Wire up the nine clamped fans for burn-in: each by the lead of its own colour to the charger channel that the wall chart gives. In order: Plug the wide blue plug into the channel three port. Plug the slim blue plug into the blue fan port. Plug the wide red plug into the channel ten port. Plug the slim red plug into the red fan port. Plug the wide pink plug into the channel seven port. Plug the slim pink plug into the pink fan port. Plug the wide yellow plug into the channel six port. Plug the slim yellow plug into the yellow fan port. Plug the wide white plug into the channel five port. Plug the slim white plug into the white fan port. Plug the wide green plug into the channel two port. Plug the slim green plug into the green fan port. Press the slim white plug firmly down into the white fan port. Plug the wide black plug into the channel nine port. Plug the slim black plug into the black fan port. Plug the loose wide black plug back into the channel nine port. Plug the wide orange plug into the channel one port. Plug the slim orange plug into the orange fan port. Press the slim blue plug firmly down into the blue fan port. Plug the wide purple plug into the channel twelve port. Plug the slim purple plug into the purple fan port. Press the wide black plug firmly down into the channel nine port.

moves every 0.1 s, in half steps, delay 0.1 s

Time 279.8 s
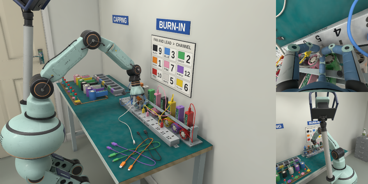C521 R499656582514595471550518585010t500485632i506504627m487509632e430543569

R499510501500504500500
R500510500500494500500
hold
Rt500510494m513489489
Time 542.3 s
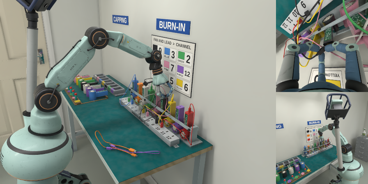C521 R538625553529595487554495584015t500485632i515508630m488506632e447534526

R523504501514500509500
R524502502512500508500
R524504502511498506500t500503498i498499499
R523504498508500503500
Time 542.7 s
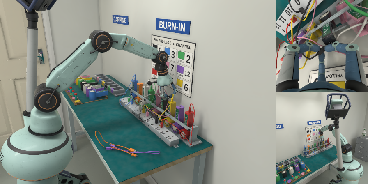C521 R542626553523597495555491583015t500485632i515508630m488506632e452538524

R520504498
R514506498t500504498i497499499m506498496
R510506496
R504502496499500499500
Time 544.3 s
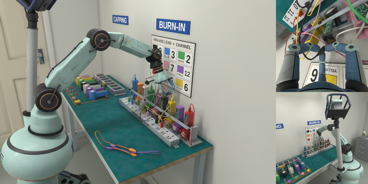C521 R541623555534591477554501584014t500486632i515509631m489507632e448537529

R480506508
hold
R496502501
hold
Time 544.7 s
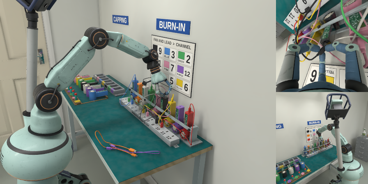C521 R538624556536590476554501584014t500486632i515509631m489507632e446535530

R500500500
hold
R507504499
R511510498
R511512498
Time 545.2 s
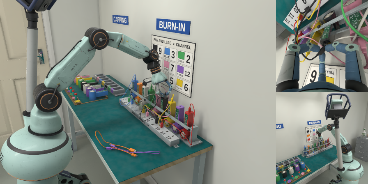C521 R538624556535590476554501584014t500486632i515509631m489507632e446535530

R507508499499500501500i497499498m504497497
R503506497496500504500m505496497
R500506497497500508500t500504497i496498498m506496496
R500504500498500515500
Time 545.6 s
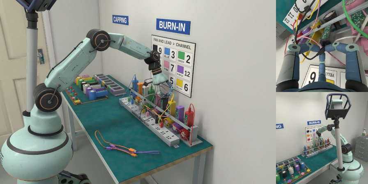C521 R539625555533591474554504584014t500486632i515509630m489507632e448538531

R500502503498498521500m507496496
R501500507500498524500
R498498510503498524500i497497499
R495498513508498520500
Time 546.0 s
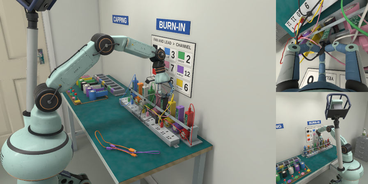C521 R539625556519595475552512584013t500486631i514508631m490507632e453543532

R495498510511500515500
R497498508512500510500t500504498i498499499
R495500510512500510500
R495500507508500506500t500504499i499500500m504495497
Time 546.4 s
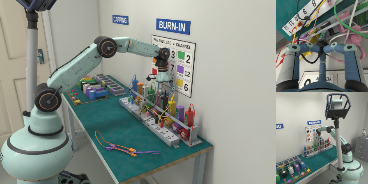C521 R538625559510598482551510586010t500486631i511506629m491508632e456546531

Ri499500500m505494496
Rt500505498m506494496
Ri499499499
Rt500506497
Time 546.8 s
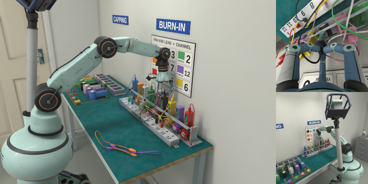C521 R537625559508598485550509586010t500486632i510506629m491508632e456546531

R500502500
hold
hold
hold
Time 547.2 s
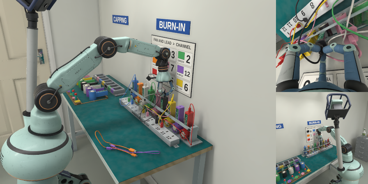C521 R537625559508598485550509586009t500487632i510505628m491509632e456546531

hold
hold
hold
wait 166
R501502501t500508496i496498498m509491492
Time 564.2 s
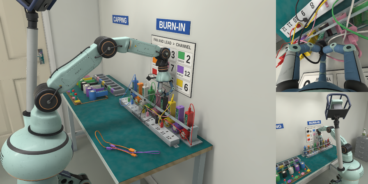C521 R537625559508598485550509586009t500487632i510505628m491509632e456546531

R501504501t500509495i494497497m511490491
R501504501500494500500
R501506501500490500500t500510494m512489490
R499506501500496500500i495497497
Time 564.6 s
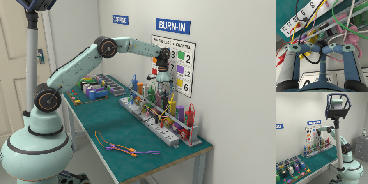C521 R538625559508598485549509587008t500487632i508505628m491509633e456546531

R497506500500506500500
R497508500500512500500
R497510500500514500500
R499510501499504501500
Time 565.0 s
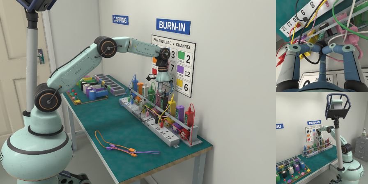C521 R538625559509598485550509586008t500487632i508505628m491509633e456546531

R500510503500494503500
R500510503501494501500
hold
hold
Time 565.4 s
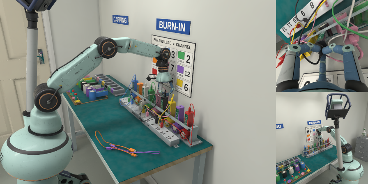C521 R538625559508599485551509586008t500487632i508505628m491508633e456547531

hold
R500510500
hold
hold
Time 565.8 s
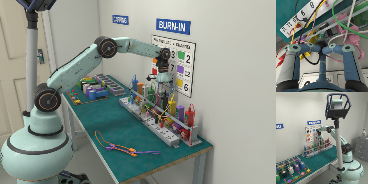C521 R538625559508599485551509586007t500487632i507505628m491509633e456547530

R500510500
hold
hold
R500510503
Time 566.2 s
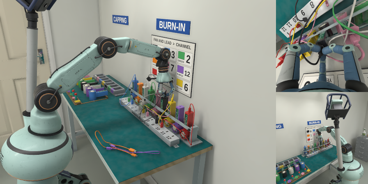C521 R538625559508599485551509586007t500487632i507505627m491508633e456547530

hold
R500508503500498500500
R500506503500494500500
R500504503499490501500
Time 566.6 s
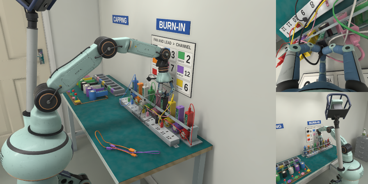C521 R538625559508599485550509586007t500487632i507505627m491508633e456547530

R501504501499484501500
R501506501500482500500
R501506501500484500500
R503506503500502500500
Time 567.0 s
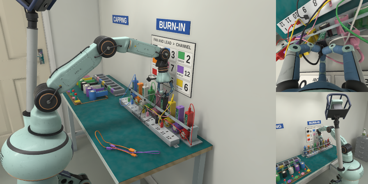C521 R538625559510598486540509591007t500487632i507505627m490508633e456546530

R503506503500522500500
R503506503500532500500
R501506504500534500500
R500506503500528500500
